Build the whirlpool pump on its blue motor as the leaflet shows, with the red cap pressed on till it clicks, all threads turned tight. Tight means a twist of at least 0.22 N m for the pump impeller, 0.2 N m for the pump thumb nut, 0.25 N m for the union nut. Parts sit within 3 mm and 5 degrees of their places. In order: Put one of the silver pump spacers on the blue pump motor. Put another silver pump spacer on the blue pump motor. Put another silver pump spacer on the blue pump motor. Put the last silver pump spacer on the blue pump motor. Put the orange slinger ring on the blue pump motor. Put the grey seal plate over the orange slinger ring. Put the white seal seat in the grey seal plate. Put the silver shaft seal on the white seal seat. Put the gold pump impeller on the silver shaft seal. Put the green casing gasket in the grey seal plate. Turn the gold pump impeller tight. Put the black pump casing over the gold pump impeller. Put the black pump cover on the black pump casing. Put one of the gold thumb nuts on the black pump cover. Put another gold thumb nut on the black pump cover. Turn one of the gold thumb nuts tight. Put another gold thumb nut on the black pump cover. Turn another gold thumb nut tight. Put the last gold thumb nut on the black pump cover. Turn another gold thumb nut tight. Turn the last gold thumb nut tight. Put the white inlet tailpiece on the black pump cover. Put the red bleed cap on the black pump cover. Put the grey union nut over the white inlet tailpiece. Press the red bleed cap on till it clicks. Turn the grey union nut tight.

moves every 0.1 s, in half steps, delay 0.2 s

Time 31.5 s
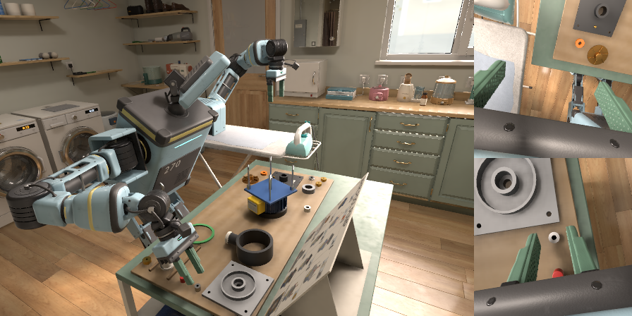C522 R468641397542588476450500413033e368590411 L541567587500600499449500414110e497535646

R500520502
R500538504
R500542504
R500534502500500500473
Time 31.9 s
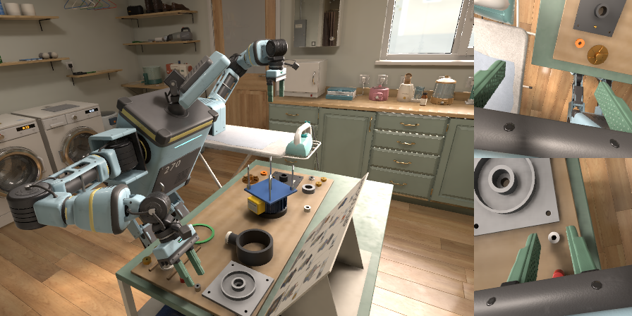C522 R468645398542588476450500413033e369591411 L541567587500600499449500414110e497535646

R500520500
hold
hold
R500496500
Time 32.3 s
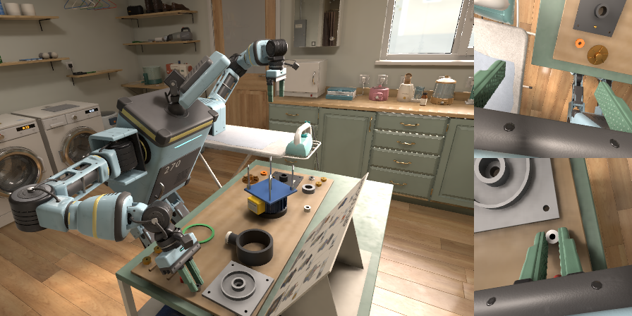C522 R468650398542588476450500413014e369591411 L541567587500600499449500414110e497535646

R500478500500498500500
R502458504500496500500
R512442517500492502500
R525434532500488502500e521478494 Le500500498
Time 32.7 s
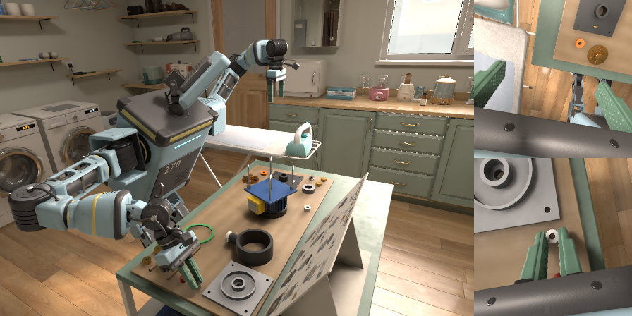C522 R469645398542588476451500413014e369591411 L541567587500600499449500414110e497535646

R542440554500484502500
R556446573500482502500
R563448582502480502500
R565446584502478502500
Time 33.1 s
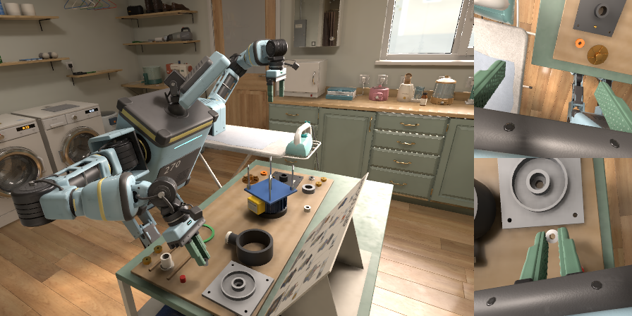C522 R477632410543588481462499408014e377586409 L541566587500600500449500414110e497535646

R565446584500478502500e578462496
R565448582500480500500e579458502
R565448582500480500500
R563448582502480500500
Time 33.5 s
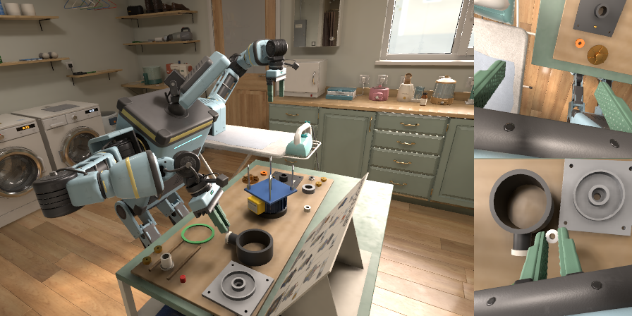C522 R491620428545589489477499403014e395578409 L541567587500600500449500414110e497535646

R565446582502480498500
R565446582500480498500e581462524
R563448584500480498500e580460530
R563448584500480498500e578466534
